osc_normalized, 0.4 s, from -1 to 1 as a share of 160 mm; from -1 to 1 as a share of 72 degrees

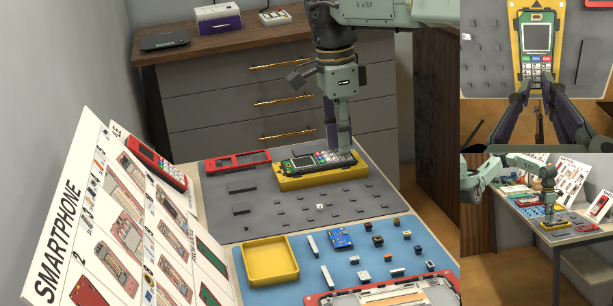R 624 -70 821, 0 0 -100, 7 -100 0, 20. Base. Camera 801 934 1259, 2 -92 -39, -99 4 -14

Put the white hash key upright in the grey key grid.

[0.118, 0.237, 0.002, 0.000, 0.000, -0.391, 0.74, 0.000, 0.000, 0.000]
